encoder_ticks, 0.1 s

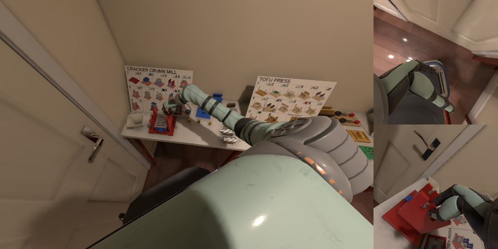R joints 24 29 -21 88 81 -71 -17, 487 -152 993, 9 13 -99, 54 83 16, 6, tips 13 30 104, 17 49 105, 3 49 105. L joints -7 9 -22 32 91 -17 69, 161 205 618, 53 -68 -51, 27 -43 86, 81, tips 13 10 103, 18 -89 104, 3 -90 105. Torso joints 443. Base. Head -29 57. Camera 54 -33 1562, 47 -26 -84, -48 -88 0
2316,2375,1808,3048,2969,1238,1849,6,13,30,104,17,49,105,3,49,105,1966,2150,1799,2410,3083,1850,2829,81,13,10,103,18,-89,104,3,-90,105,443,0,0,2048,1723,2699

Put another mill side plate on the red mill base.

2306,2357,1819,3031,2956,1245,1824,0,13,41,101,17,42,102,3,46,103,1969,2146,1808,2401,3094,1847,2809,81,13,10,103,18,-89,104,3,-90,105,444,0,0,2048,1723,2699
